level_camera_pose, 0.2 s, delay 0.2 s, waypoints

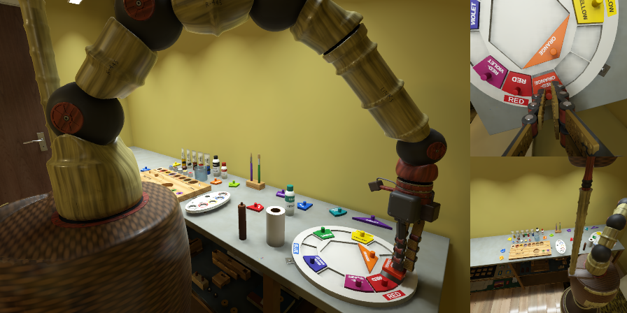R 381 388 470, 0 100 0, 86 1 50, 9. Base. Camera 446, -1 25 97, 100 3 0
R595597367500600500586501550009 B500500500

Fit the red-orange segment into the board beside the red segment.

R595597368499600500586501550000
